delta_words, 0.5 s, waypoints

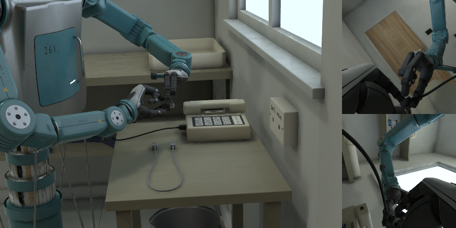R -47 400 1510, 74 41 53, -6 -75 66, 14, tips 15 27 125, 15 69 125, 7 44 74. L -25 400 1524, -14 75 -64, 2 65 76, 1, tips 16 -36 124, 16 -60 126, 7 -44 65. Base. Camera 511, -1 27 96, 100 4 0

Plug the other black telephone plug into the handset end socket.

R right 6 down 3 away 4 tipaway 0 close 13t500509500i500492500m500500499 L right 0 close 1t501494498i501506498m500500500 B500500500
